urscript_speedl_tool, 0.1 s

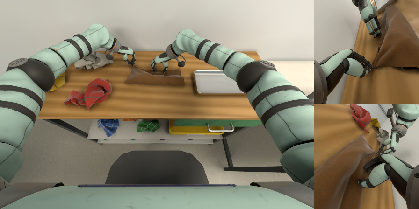R 13 492 465, -3 100 1, -99 -3 16, 32, tips 13 17 104, 17 62 105, 3 62 105. L -143 488 512, 3 100 -5, -87 0 -49, 0, tips 13 -40 102, 19 -46 105, 4 -40 103. Base. Head 0 55. Camera 1355, 0 88 47, 100 0 0

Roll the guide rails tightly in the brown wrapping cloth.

speedl(in_tool([0.003, -0.004, 0.002, 0.00, 0.00, 0.00]), a=5) # right
rq_move(174) # right
set_thumb([0.002, 0.035, -0.010]) # right
set_index([0.000, -0.016, -0.005]) # right
set_middle([0.000, 0.000, 0.000]) # right
speedl(in_tool([0.000, 0.000, 0.000, 0.00, 0.00, 0.00]), a=5) # left
rq_move(255) # left
set_thumb([0.000, 0.000, 0.000]) # left
set_index([0.000, 0.000, 0.000]) # left
set_middle([0.000, 0.000, 0.000]) # left
set_base([0.000, 0.000, 0.00])
set_head([0.00, 0.00])
